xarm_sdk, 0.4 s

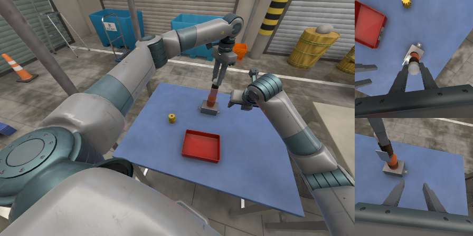R 674 50 189, 53 19 -83, 34 -94 0, 57. L 754 201 234, 0 0 -100, 57 82 0, 36. Base. Camera 122 44 647, 54 36 -76, 55 -84 0
right.set_servo_cartesian([673.6, 49.7, 189.3, -179.9, -34.1, 19.8])
right.set_gripper_position(377)
left.set_servo_cartesian([754.0, 200.8, 234.1, -179.9, 0.1, 145.1])
left.set_gripper_position(239)
base.move(0.0, 0.0, 0.0)

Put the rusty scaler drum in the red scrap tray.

right.set_servo_cartesian([673.3, 49.8, 189.4, -180.0, -34.1, 19.8])
left.set_servo_cartesian([753.6, 200.9, 236.8, -179.8, 0.1, 200.0])
left.set_gripper_position(0)
